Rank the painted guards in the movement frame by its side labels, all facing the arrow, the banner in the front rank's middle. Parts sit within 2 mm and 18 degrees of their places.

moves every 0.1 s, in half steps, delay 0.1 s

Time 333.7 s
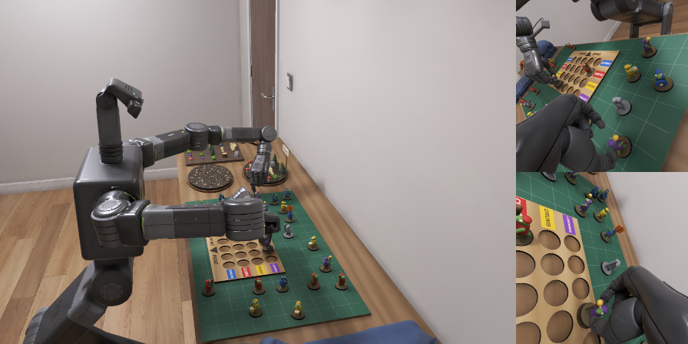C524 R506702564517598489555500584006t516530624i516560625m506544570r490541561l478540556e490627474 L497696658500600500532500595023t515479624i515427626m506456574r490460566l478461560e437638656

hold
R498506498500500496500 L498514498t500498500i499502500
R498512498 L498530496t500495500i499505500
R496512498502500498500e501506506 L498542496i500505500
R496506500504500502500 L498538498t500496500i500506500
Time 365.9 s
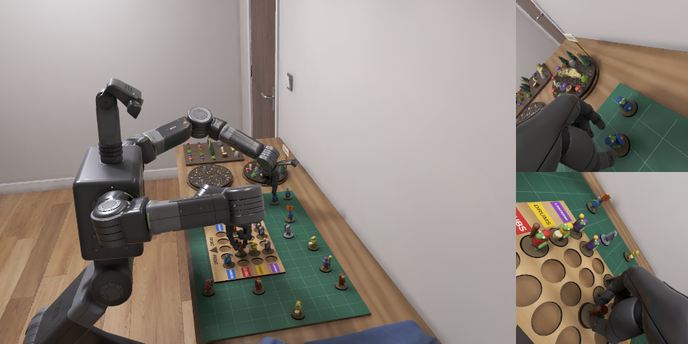C524 R483703560508598481590501543005t515531625i516558626m507544570r490541561l479540555e490627492 L516700654500600500487500401017t515476625i515430626m506457574r490460566l479461560e442622651

R500502496515500508500 L498526498t500494500i500506500
R503504488525500511500 L498516498t499495500i500506500
R504506484527500513500 Lt499495500i500506500
R503506486521500510500 Lt499494500i500507500
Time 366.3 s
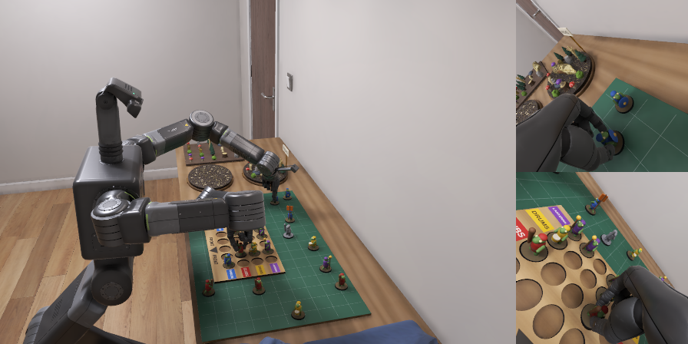C524 R483704560503600491591501542005t515531625i516558626m507544570r490541561l479540555e490628487 L516706654500600500487500401008t515469625i515437626m506457574r490460566l479461560e443625651

R501502492514500505500 Lt500494500i501507500
R500500496506500503500 L498498500t501496498i501505498m500500499r500500499l500500499
Lt501496498m500500497r500500498l500500498
Lr500500497l501500497
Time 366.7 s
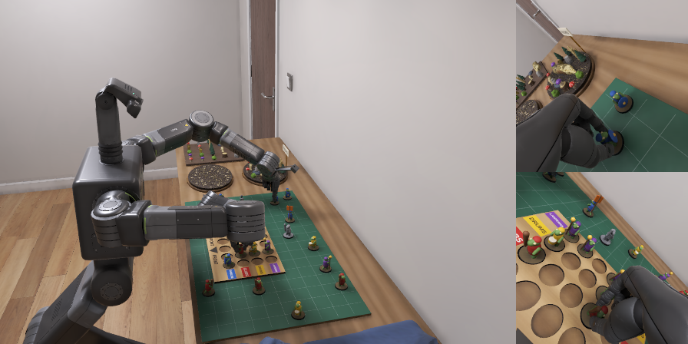C524 R484705559498600500591502542005t515531625i516558626m507544570r490541561l479540555e490631479 L516705654500600500487500401005t515468625i516440626m506456574r490460566l478461559e443626651

Lm500500497
Rt500502499i500498499 Lm500500498r500499498
Rt500501500i500500501 L498498498
Rt500499500i500501500
Rt500498500i500502500
